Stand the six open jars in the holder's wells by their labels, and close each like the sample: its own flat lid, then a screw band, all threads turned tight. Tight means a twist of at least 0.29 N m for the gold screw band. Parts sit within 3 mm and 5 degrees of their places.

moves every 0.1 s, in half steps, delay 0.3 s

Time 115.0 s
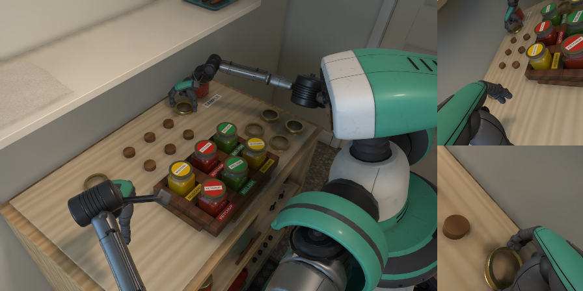C543 R476694510500600500407500536072t515505625i524591625m506591626r490541566l478539559e578647473 L458654356500600500515500401090t515506624i524401626m506401626r490460566l478461559e506627265

Rt502536494i499481499m500482497
Rr500500497
Rt502535494i498479499m500480497r500500497l501500498
R500500500t502532495i498481499m500481497l501500498
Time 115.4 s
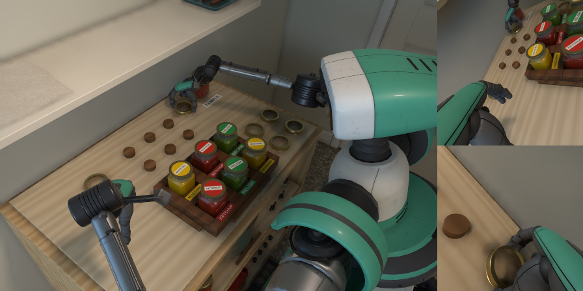C543 R477694510500600500407500536067t515508625i524589625m506590625r490540563l479539557e578647473 L459654356500600500515500401090t515506624i524401626m506401626r490460566l478461559e506628265

R500492498t502530495i498482499m500482497r500500497l500500498
R501480494500496502500t502528496i499484499m500484498l500500498
R508466474500482502500t501527496i499485499m500485498r499500497l500500498
R515458453500464500500t501526497i499486500m500487499l500501498
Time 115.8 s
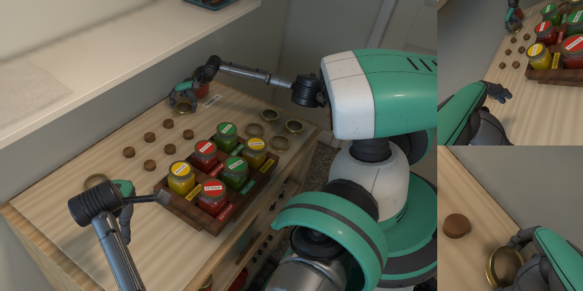C543 R476693510500600500407500536067t515507625i524588625m506589625r491540560l479539555e578647473 L458654356500600500515500401090t515506624i524401626m506401626r490460566l478461559e506628265

R523456427500452500500t501525498i499488500r500501498
R526460411500448500500t502524498m499488499l500501499
R529462402500446500500t502523498l500501499
R530464400498446498500t502525497r499501499e522492511
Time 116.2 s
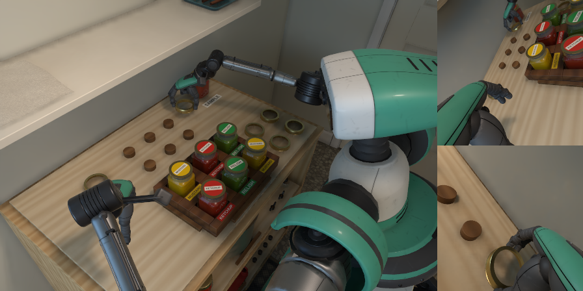C543 R479685501499600500401499515067t515507625i524588626m507589625r490540558l479540552e584647477 L458654356500600500515500401090t515506624i524401626m506401626r490460566l478461559e506628265

R530464400498446498500t502527497i498487500m500487498l500501499
R531464402500446498500t501528496i499486499m500486498r499501499
R530464400500446500500t501528497r500502499
R530464400498446500500
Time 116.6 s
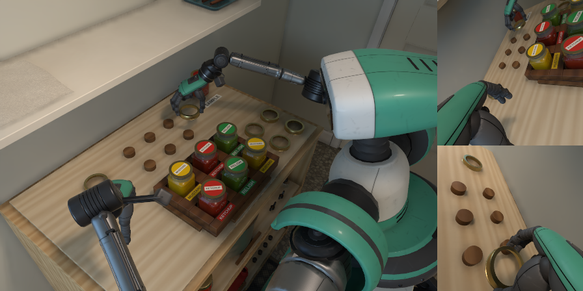C543 R485677481499600500403500476067t516507624i524588626m506589625r490542557l478541551e589646479 L458654356500600500515500401090t515506624i524401626m506401626r490460566l478461559e506627265

R528462400498444498500
R528462400498444498500t501526497i499487500m500487498
R528466398498444498500
R526474399500444500500t501525498i499488500m500488499e467490487
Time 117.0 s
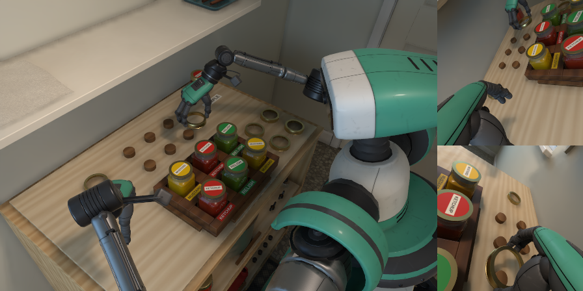C543 R492668457500600500422500437067t515506625i524588625m506588625r490543556l478542551e589646479 L459654356500600500515500401090t515506624i524401626m506401626r490460566l478461559e506627265

R524488409500448500500e467492487
R522498422498454498500e471498484
R515504443498468498500t502526497m500487498
R510504464500480500500t502528497i498486500m500486498
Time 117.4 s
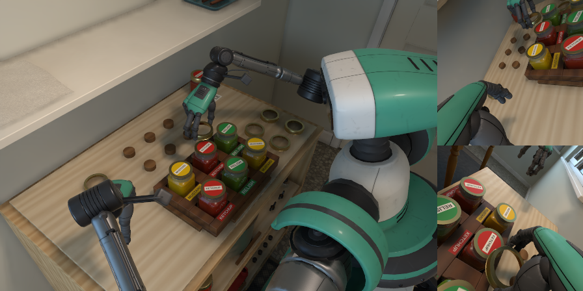C543 R496663439499600501448500414067t515506625i524588625m506589625r490543556l478542551e583645476 L459654356500600500515500401090t515506624i524401626m506401626r490460566l478461559e506627265

R505506483t502530496i498485499m500485498
hold
hold
hold
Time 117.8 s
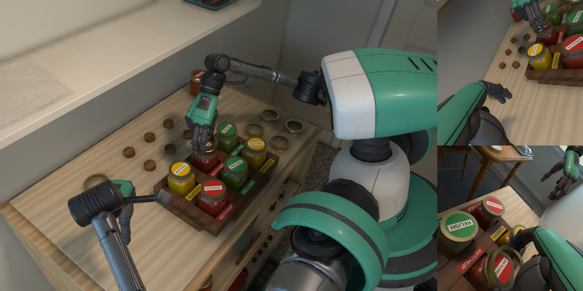C543 R499664431500600500463500407067t515507625i524588625m506588626r490543556l478542551e580646474 L459654356500600500515500401090t515506624i524401626m506401626r490460566l478461559e506627265

hold
R500504500t501528497i499486500m500486498 L500504500
Re504490497 Le502494500
Re507482493 L500504500e504484497
R502502500e509476490 Le505472495
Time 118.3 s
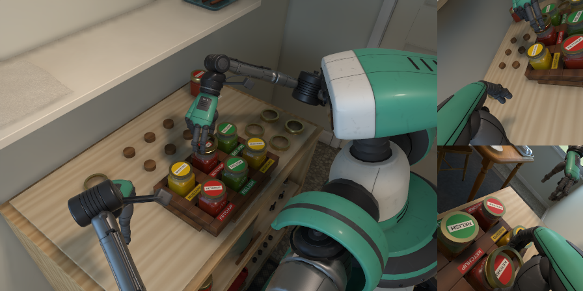C543 R499664431500600500463500407067t515507625i524588625m506588626r490543556l478542551e580646474 L458654356500600500515500401090t515506624i524401626m506401626r490460566l478461559e506627265

Rt502530496i499485499e510474488 Le505466495
Re510470488 Le505464495
Re512466486 Le505460495
Re512466484 Le506458497
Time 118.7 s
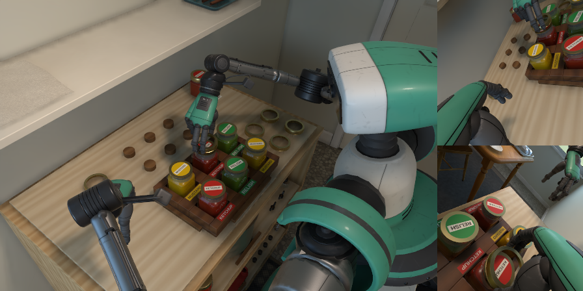C543 R499664431500600500463500407067t515507625i524588626m506588626r490543556l478542551e581642472 L459654356500600500515500401090t515506624i524401626m506401626r490460566l478461559e507622265

Re510464484 Le506458497
Rt502529496i498486499e510466484 Le504460497
R500504500e508468485 Le504464497
Re506470487 L500502500e504466499
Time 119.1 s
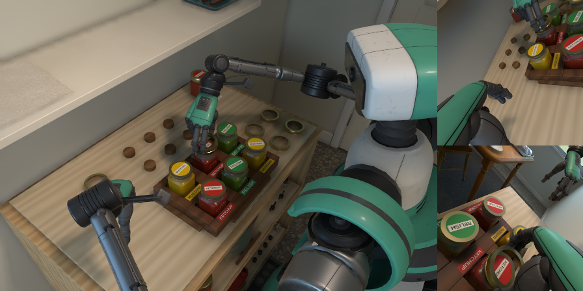C543 R499664431500600500463500407067t515507625i524588625m506588626r490543556l478542551e584635469 L459654356500600500515500401090t515506624i524401626m506401626r490460566l478461559e508614264

R500502500t501527497e504474489 Le502472500
R500500500t501526497i499487500m500487498e503478491 L500502500e502478500
Rt501525497e503484493 L500500500e502484500
R500500500i499488500m500488498 L500500500
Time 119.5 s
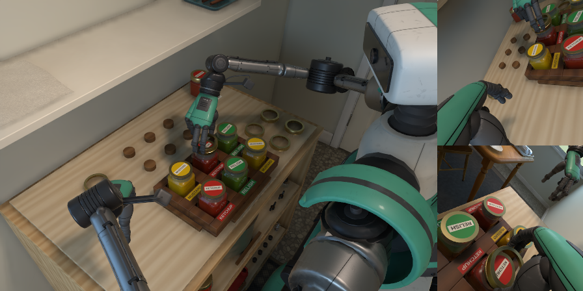C543 R499664431500600500463500407067t515507625i524588625m506588626r490543556l478542551e585629466 L459654356500600500515500401090t515506624i524401626m506401626r490460566l478461559e509607264

hold
L500500500
hold
hold
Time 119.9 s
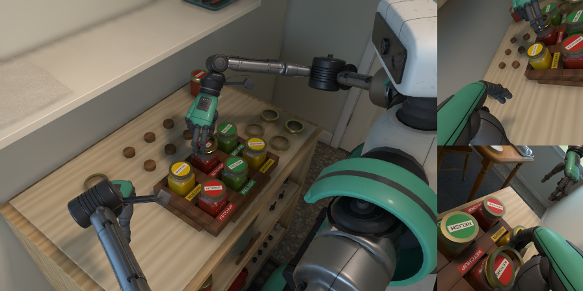C543 R499664431500600500463500407067t515507625i524588625m506589625r490543556l478542551e586627465 L458654356500600500515500401090t515506624i524401626m506401626r490460566l478461559e509605264

R502500500
R502506500
R502518500
R502524500
R502522500
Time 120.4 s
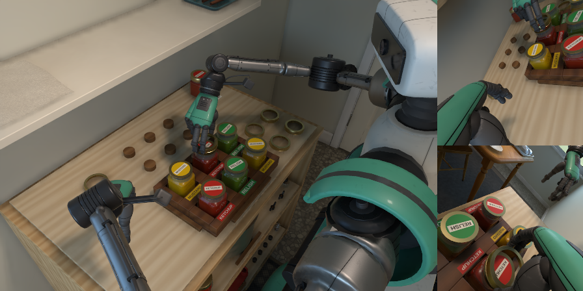C543 R499664431500600500463500407067t515507625i524588625m506589625r490543556l478542551e586627465 L459654356500600500515500401090t515506624i524401626m506401626r490460566l478461559e509605264

R500516500
R500512500
R500508500500510500500
R500504500500534500500
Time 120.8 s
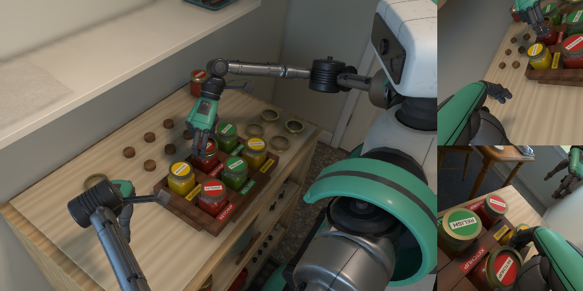C543 R499668431500600500463500407067t515507625i524588625m506589625r490543556l478542551e587629465 L458654356500600500515500401090t515506624i524401626m506401626r490460566l478461559e509605264

R500504500500562500500
R502504500500586500500e555496529
R502504500500600500500
R502504500498602500500t501524498e539506514
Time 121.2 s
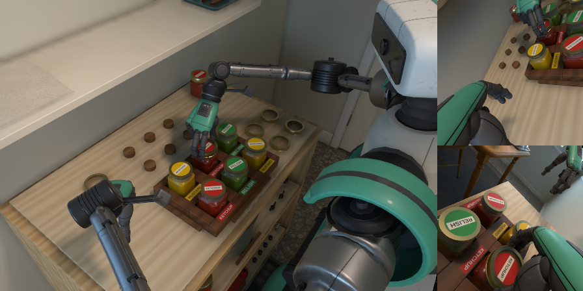C543 R499669431500600500443500418067t515507624i524588625m506589625r490543556l478542551e591630467 L459654356500600500515500401090t515506624i524401626m506401626r490460566l478461559e509605264

R500504500498602500500t502523498
R500504500500606498500
R500504498502612498500
R500506500500614500500t502524498
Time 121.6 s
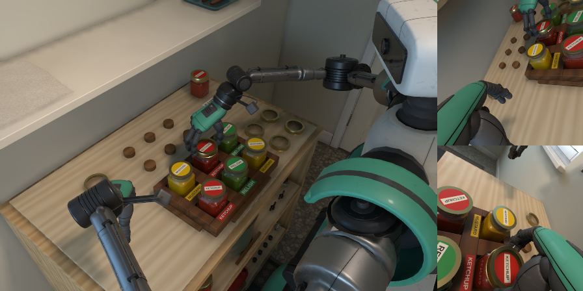C543 R499669431500600500403500477067t514507624i524588625m506589625r490543556l478542551e599631471 L459654356500600500515500401090t515506624i524401626m506401626r490460566l478461559e509605264

R500506500500612500500
R500504500502612498500e422514444
R500504500501610496500t502526498
R500504500501598496500t502526497i499487500m500487499e427502439
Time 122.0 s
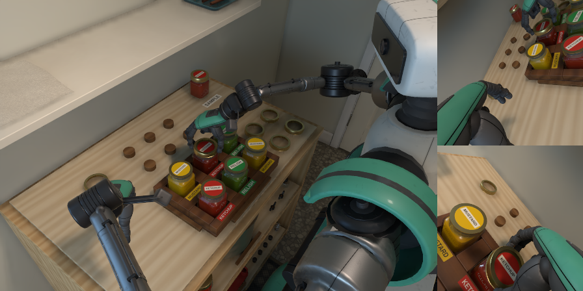C543 R499669431499600499411499546067t515507624i524588625m506589625r490543556l478542551e591636464 L459654356500600500515500401090t515506624i524401626m506401626r490460566l478461559e509605264

R500506498499584496500t502528497e435468460
R500508498499582496500t502529496i499486499m500486498e430408481
R502508500499594496500e425368478
R502506502499602496500i498485499m499485498e431378461
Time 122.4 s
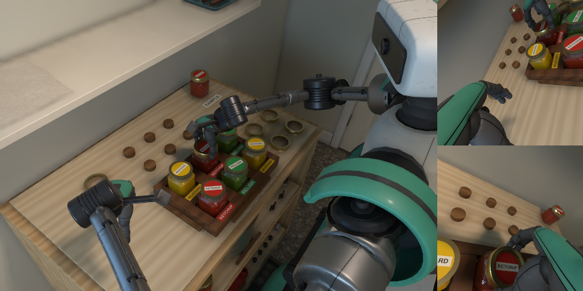C543 R499669431499600500465500594067t515507625i524588625m506589625r490543556l478542551e576635453 L458654356500600500515500401090t515506624i524401626m506401626r490460566l478461559e509605264

R502506502500592498500t502527497i498486500e448418452
R502504502500568498500t501526497i498487500m499487499e467454461
R502504502498536498500t501524498i499488500m500488499
hold
